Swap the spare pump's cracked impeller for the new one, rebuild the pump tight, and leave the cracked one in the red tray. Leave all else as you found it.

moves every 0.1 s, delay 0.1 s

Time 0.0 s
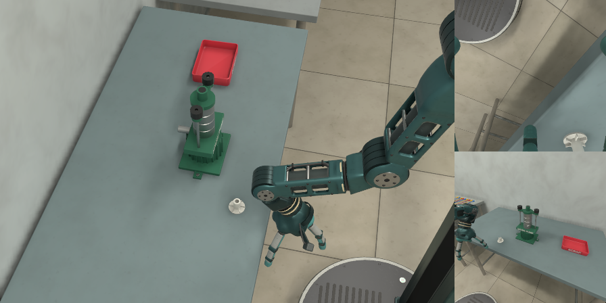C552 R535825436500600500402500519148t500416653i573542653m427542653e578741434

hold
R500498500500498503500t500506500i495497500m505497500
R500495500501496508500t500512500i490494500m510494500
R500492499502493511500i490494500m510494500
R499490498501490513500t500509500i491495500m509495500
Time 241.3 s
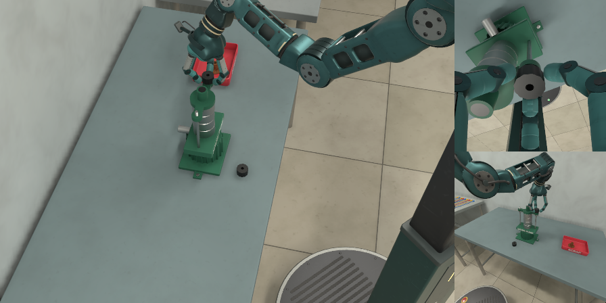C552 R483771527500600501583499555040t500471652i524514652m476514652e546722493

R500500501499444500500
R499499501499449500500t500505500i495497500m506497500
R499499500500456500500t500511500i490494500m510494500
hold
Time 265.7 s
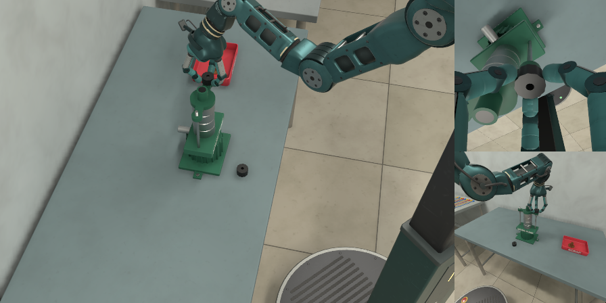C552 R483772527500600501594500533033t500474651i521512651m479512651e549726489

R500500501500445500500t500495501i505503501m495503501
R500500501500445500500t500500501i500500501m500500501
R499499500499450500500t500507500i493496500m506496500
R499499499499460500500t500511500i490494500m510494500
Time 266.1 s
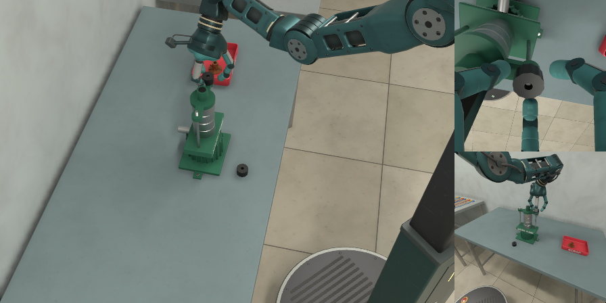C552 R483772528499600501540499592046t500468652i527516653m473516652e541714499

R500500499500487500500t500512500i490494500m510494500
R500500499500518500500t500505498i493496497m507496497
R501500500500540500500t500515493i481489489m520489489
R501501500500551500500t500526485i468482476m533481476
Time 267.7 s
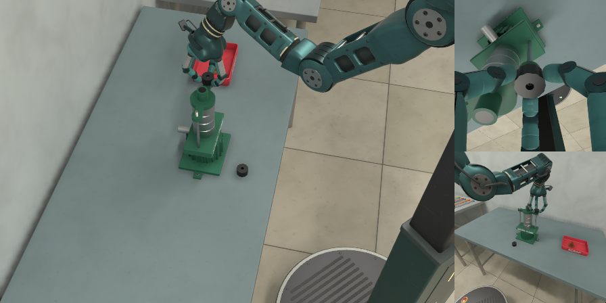C552 R483772527500600501590499543037t500472651i522513651m477513651e548724491

R499500501500444500500t500496501i506503501m495503501
R499500501499445500500t500499501i500500501m500500501
R500499500499451500500t500506501i493496501m506496501
R500499499500460500500t500511500i490494500m510494500
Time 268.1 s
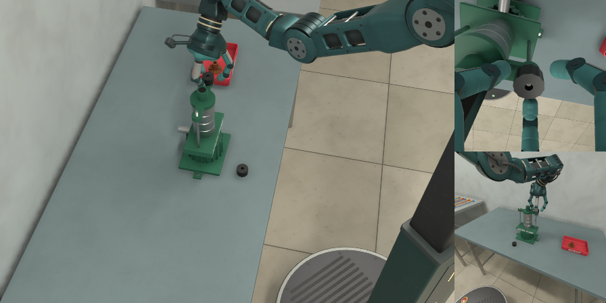C552 R482772528500600500532500595044t500469652i526515653m475515653e538710501

R500500499500487500500t500511500i489494500m510494500
R500500499500518500500t500505500i495497500m505497500
R500500500500540500500t500503499i496498498m504497498
R501501500500551500500t500515493i481489489m520488488
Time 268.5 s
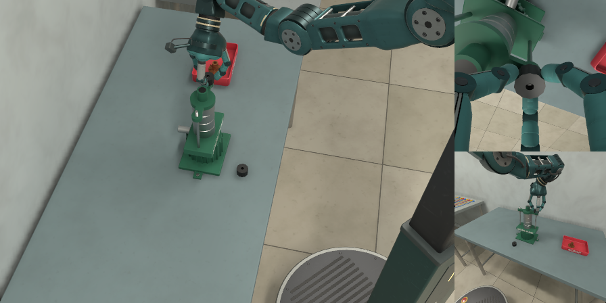C552 R482772527500600500545500589029t500477653i519511653m481511653e540712499

R500501500500555500500t500526485i469482477m532481476
R500500500500556501500t500530482i465480472m536479471
R500500500501556501500t500531481i464479471m537478470
R500499500501555500500t500525486i470483479m531482478
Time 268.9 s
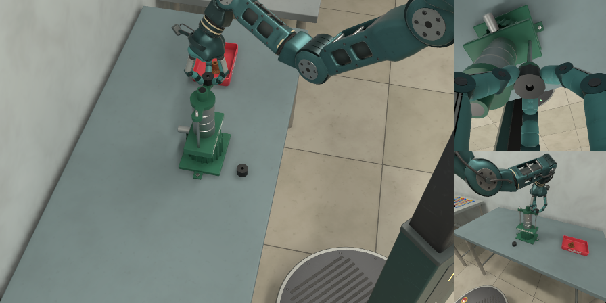C552 R483772527500600500596500527025t500479652i517510651m482510652e549725490

R500499500500550500500t500511495i487492493m514492493
R500499500500541501500t500499500i500500501m500500501
R500499500501513501500t500499500i501500500m499501500
R500499500500482500500t500498500i501501500m499501500
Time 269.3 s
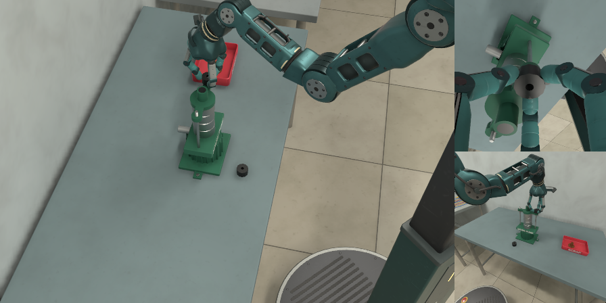C552 R483772527500600501597500476029t500477652i519511653m481511653e551729484

R500500500500461499500t500498500i501501499m499501499
R500501500500450500500t500496499i504502499m496502499
R500501500499445500500t500491500i507504500m491505500
R500500501499444500500t500493500i507504500m492504500
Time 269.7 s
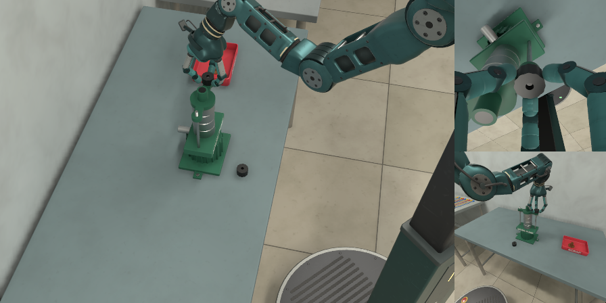C552 R483772527501600501590499543037t500472652i523513652m477513652e548724491

R499499501500444500500t500496501i505503501
R499499501500445501500t500501500i499500500m501499500
R499499500499451501500t500507500i493496500m508496500
R500500499499460500500t500511500i490494500m510494500
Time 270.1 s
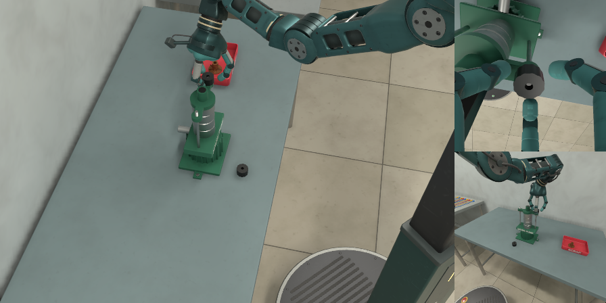C552 R482772528499600500532500595043t500470652i525514652m474515652e538710501

R500500499500487500500t500511500i491495500m510494500
R500500500500518500500t500502500i497498499m503498499
R501500500500540500500t500511495i485492492m515491492
R501501500500551500500t500523487i471483480m529483480
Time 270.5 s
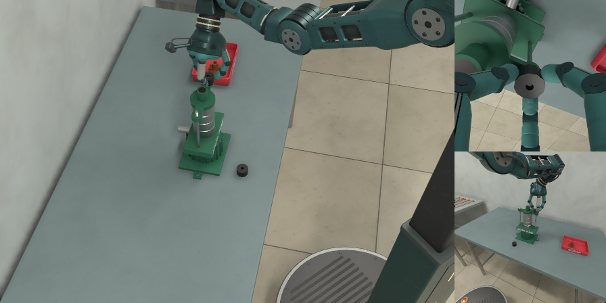C552 R482772528500600500545500589028t500477652i518511652m481511652e540713499

R500500499500555500500t500531481i465480472m536479471
R500499499500556500500t500529483m535480473
R500499499500556500500t500530482i465480472m536479472
R500499499500556500500
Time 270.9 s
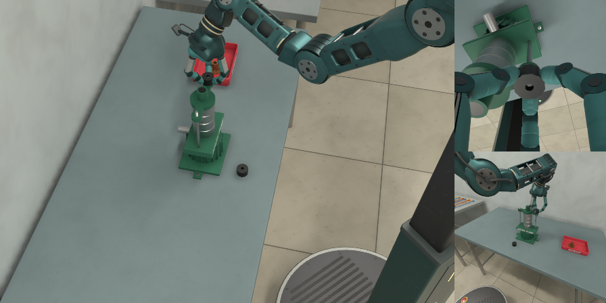C552 R483772527501600500596499529024t500479651i517510651m482510651e549725490

R500499499501551501500
R500499500501544501500
R499499500500529500500
R499499499500514500500
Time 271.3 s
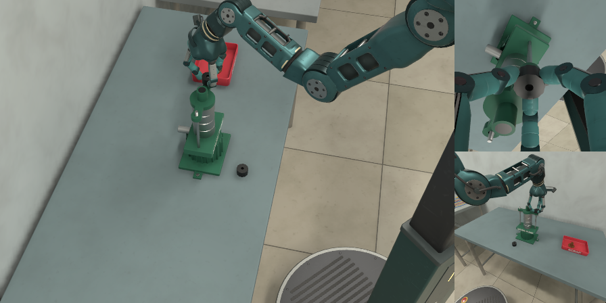C552 R483772528500600500596500471024t500478651i516509651m481511652e551729484

R498499499
Ri468481474m536479471
Rt500527485i472483479m532481476
R497499499500501500500t500512495i487492493m515491492
R497499499500500500500t500499500i500500501m500500501
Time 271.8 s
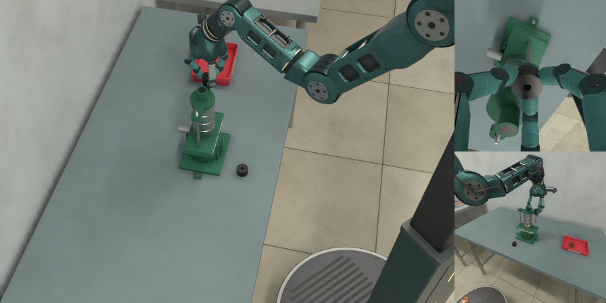C552 R483772528500600500595500468025t500477651i515509651m482511652e551730483

R497499499500498500500t500499500i501500500m499500500
R497500499500495500500t500499500i501501500m499501500
R498501499500485499500t500498500i501500499m499501499
R499501500500473499500t500496500i502501499m497502499
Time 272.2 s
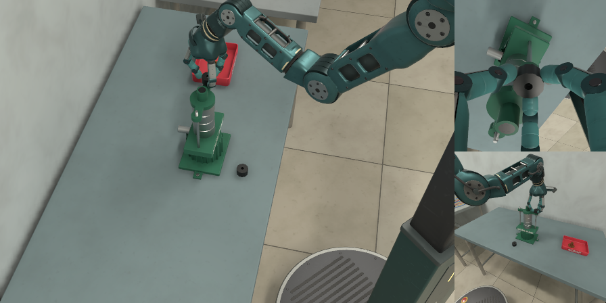C552 R483772527500600500597500475030t500475652i519511652m479512652e551729484

R500500500500460500500t500493500i508505499m493504500
R500500500500450500500i509505500
R500500501500446500500
R500500502499445500500i503502501
